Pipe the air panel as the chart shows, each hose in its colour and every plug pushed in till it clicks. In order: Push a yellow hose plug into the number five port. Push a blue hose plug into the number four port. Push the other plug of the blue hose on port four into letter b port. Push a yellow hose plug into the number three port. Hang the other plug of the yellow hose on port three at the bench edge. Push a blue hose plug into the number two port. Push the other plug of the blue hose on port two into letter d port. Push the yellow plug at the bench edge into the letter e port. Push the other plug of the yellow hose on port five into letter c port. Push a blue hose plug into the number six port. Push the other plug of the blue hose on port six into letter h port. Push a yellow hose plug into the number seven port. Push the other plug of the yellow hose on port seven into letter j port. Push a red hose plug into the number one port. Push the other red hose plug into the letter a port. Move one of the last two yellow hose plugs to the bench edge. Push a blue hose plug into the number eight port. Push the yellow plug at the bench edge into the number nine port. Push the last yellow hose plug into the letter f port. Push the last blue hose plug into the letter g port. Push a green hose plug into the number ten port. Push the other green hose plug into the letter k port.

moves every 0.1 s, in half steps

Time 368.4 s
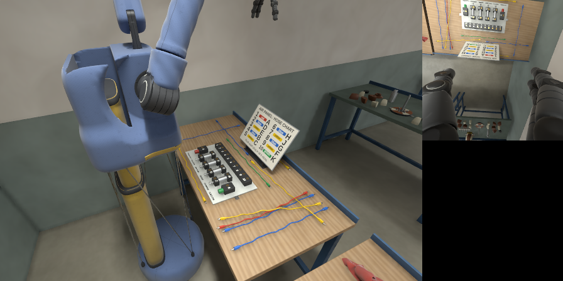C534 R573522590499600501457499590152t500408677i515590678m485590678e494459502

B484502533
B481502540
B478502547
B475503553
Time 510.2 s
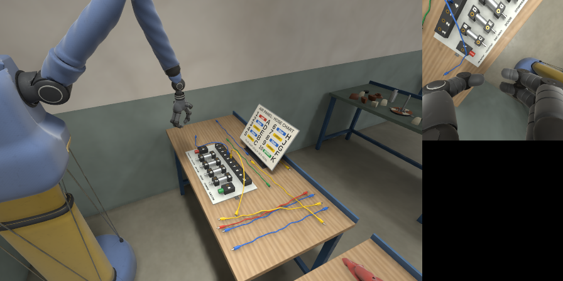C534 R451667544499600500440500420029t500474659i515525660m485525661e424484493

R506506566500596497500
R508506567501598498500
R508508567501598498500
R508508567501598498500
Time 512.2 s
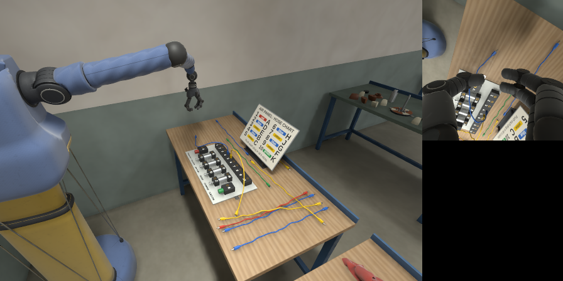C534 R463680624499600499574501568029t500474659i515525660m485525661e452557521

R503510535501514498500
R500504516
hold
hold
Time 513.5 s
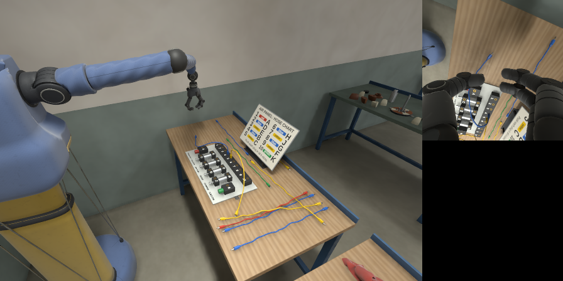C534 R463681629500600500578500563029t500474659i515525660m485525661e452564524

B488500500
B473499500
B458497500
B449497500
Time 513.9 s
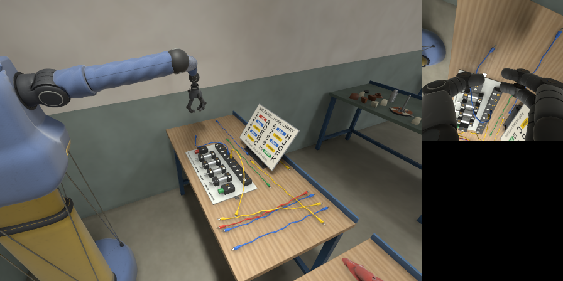C534 R468682617500600499578501563029t500474659i515525660m485525661e456562514

B448497501
B454497500
B466498499
B483499499
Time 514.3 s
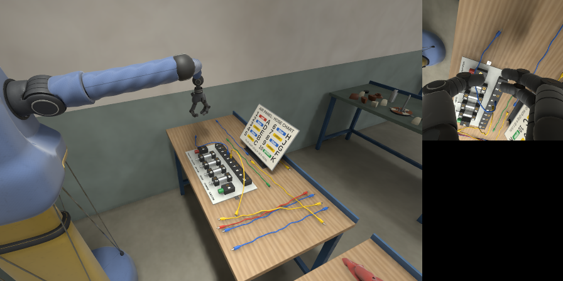C534 R475681600499600501578500563029t500474659i515525660m485525661e462564498

hold
hold
hold
hold
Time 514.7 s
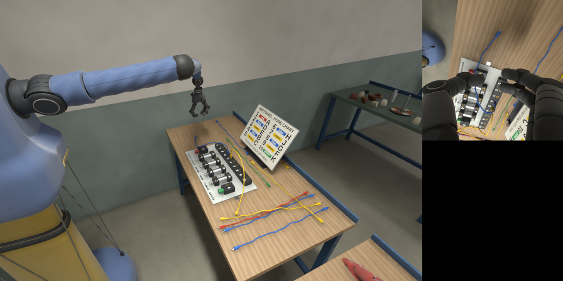C534 R474682602500600500578501563029t500474659i515525660m485525661e463564497

hold
hold
hold
hold
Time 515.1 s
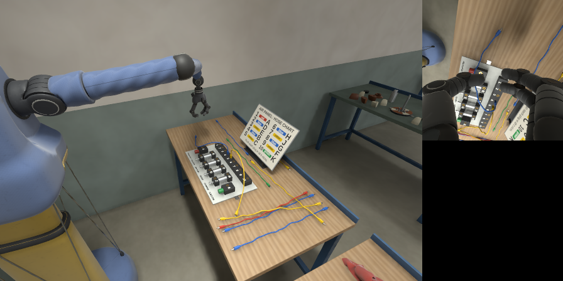C534 R475681601500600500578500563029t500474659i515525660m485525661e463564496

hold
hold
R492500501500502500500
R485510509500506500500
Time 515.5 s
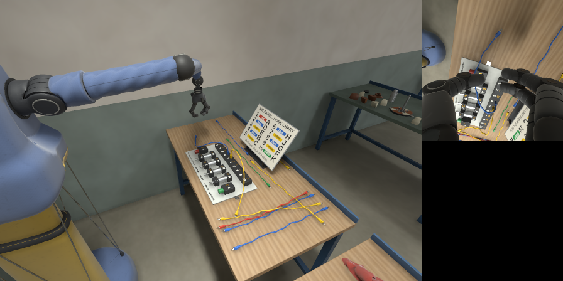C534 R474682602499600500578501563029t500474659i515525660m485525661e463564497

R478538518500516500500
R474564526501526498500
R470590528501538498500
R469602529501548498500
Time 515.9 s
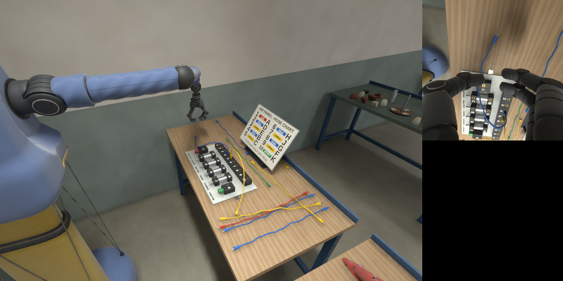C534 R469697608499600500590501544029t500474659i515525660m485525661e462578502

R468608528501554498500
R470604528501552498500
R477578520502538497500
R482550514502522497500e479578517
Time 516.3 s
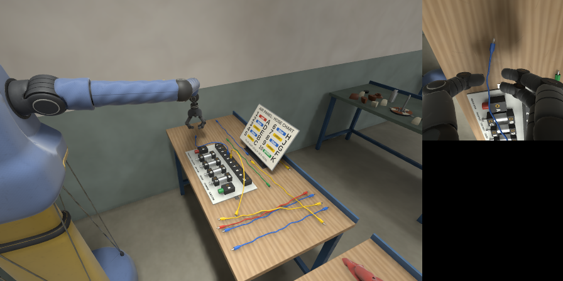C534 R464717614500600499599500513029t500474659i515525660m485525661e457596509

R488534508502514497500e479586507
R490538503501512498500e476594511
R493538502500508500500
R493534505500504500500
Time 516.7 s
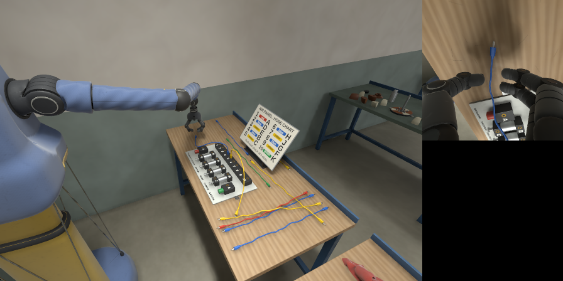C534 R462725615499600499600501506029t500474659i515525660m485525661e454610510

R494518501501502498500
R496502499
hold
hold
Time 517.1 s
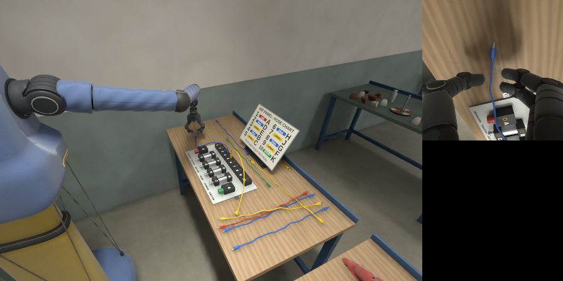C534 R462727616500600500600500506029t500474659i515525660m485525661e453612511

hold
hold
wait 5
R499494494
hold
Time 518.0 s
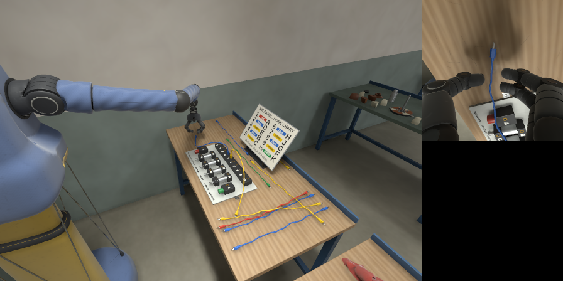C534 R462727616500600500600500506029t500474659i515525660m485525661e453612511

hold
hold
R498508506
R496522518
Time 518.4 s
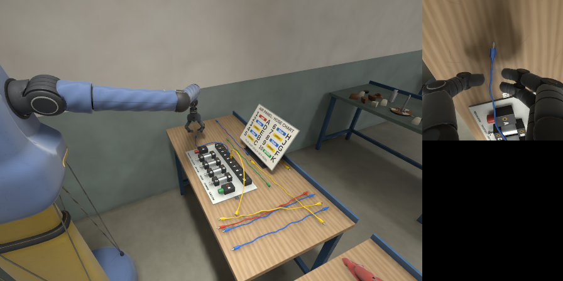C534 R462727616500600500600500506029t500474659i515525660m485525661e453613511

R494540526500502500500
R498550529500506500500
R497558523
R496558515501504498500
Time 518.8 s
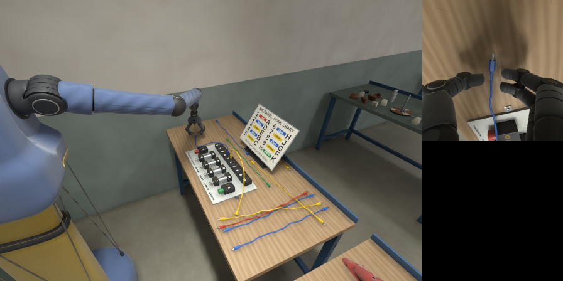C534 R462736622499600500600501503029t500474659i515525660m485525661e445623518

R496546505
R498528499
R499514494
R499508494
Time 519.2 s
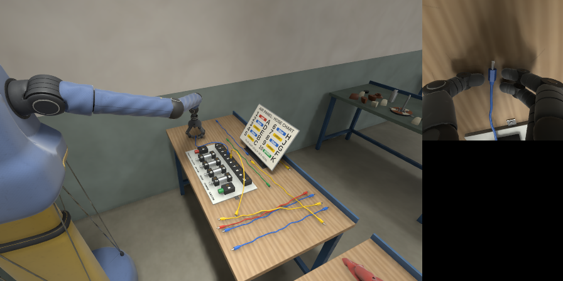C534 R461746623500600500600500502029t500474659i515525660m485525661e442628521

hold
R498500496
hold
hold
Rt500504500i500495500m500495500
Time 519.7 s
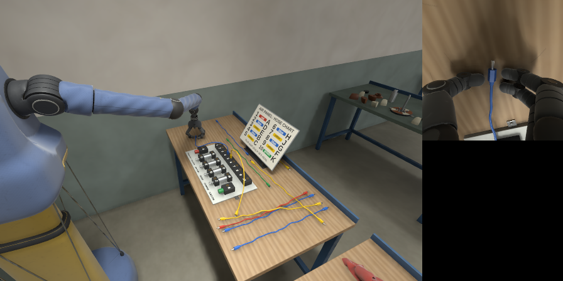C534 R461746623500600500600500502029t500474658i515525660m485525660e442628520

hold
Rt500504500m500495500
Rt500503500i500496500m500495500
Ri500496500m500495500
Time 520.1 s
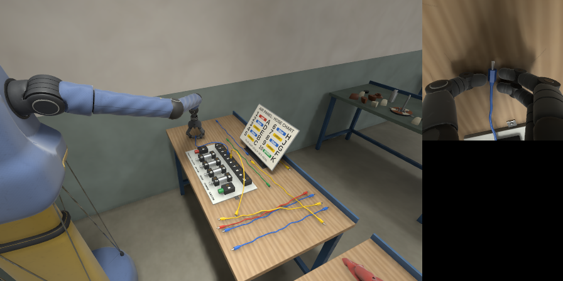C534 R461746623500600500600500502018t500478658i515519659m485518660e442628520

Rt500503500i500496500m500495500
Rt500503501i500496501m500496501
Rt500504501i500496501m500496501
Rt500504500i500496500m500495500
